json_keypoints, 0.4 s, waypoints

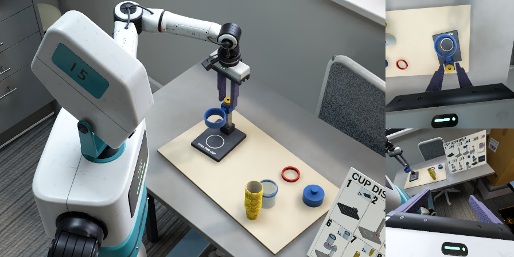R 254 -276 363, 49 61 -63, 57 -77 -31, 128. L 308 537 170, 0 0 -100, -80 59 0, 37. Base. Camera 427 -928 1590, -11 68 -73, 99 14 -2
{"right": {"points": [195.7, -348.8, 437.5, 212.2, -218.9, 385.1, 296.0, -332.2, 339.9]}, "left": {"points": [308.0, 537.2, 289.9, 284.9, 554.3, 170.0, 331.0, 520.2, 169.9]}, "base": [0.0, 0.0, 0.000]}

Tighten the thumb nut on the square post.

{"right": {"points": [195.8, -348.9, 437.5, 212.3, -219.1, 385.1, 296.1, -332.3, 339.8]}, "left": {"points": [308.2, 537.4, 290.5, 279.9, 530.1, 170.7, 335.5, 544.0, 170.4]}, "base": [-0.3, 0.0, 0.000]}
